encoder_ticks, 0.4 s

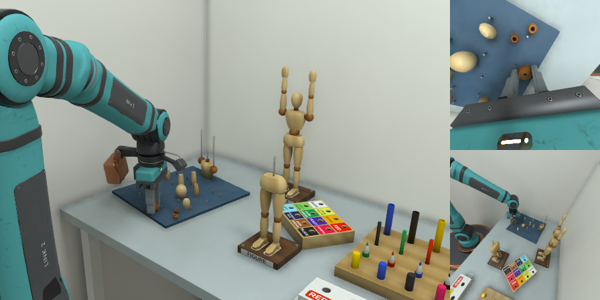R joints -26 -6 127 0 60 -94, 488 213 23, 0 0 -100, -87 -50 0, 27. Camera -200 -627 577, 71 61 -34, 66 -75 2
1747,1976,3490,2048,2727,983,27

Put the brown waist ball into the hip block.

1751,1963,3470,2048,2761,980,0
